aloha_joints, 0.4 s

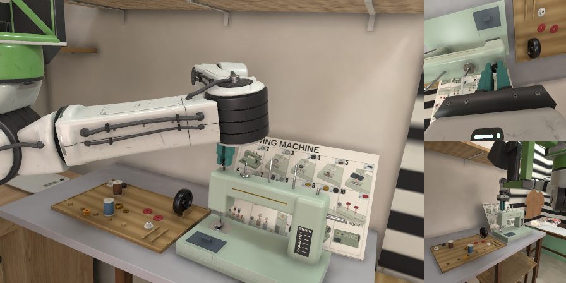R joints 54 99 -84 106 101 -93 46, 854 -70 243, 0 0 -100, -12 99 0, 12. Torso joints 417. Base. Camera 126 -556 540, 78 57 -27, 60 -79 6
[0.937, 1.734, -1.466, 1.854, 1.755, -1.626, 0.807, 0.13, 0.417, 0.000, 0.000, 0.000]

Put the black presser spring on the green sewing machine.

[0.939, 1.723, -1.499, 1.865, 1.735, -1.596, 0.810, 0.06, 0.417, 0.000, 0.000, 0.000]
